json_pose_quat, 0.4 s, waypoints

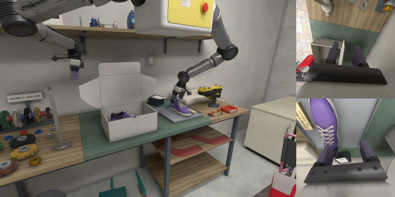R 253 -335 152, 26 1 -97, -3 100 0, 74. L 484 323 358, 4 17 -99, 98 -20 0, 40. Base. Camera -480 517 499, 75 -58 -30, -61 -79 -1
{"right": {"position": [0.253, -0.335, 0.152], "rotation": [0.130, -0.014, 0.991, 0.004], "gripper": 0.074}, "left": {"position": [0.484, 0.323, 0.358], "rotation": [0.053, -0.771, -0.631, -0.066], "gripper": 0.040}, "base": [0.000, 0.000, 0.000]}

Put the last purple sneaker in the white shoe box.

{"right": {"position": [0.242, -0.395, 0.145], "rotation": [0.129, 0.079, 0.988, -0.011]}}
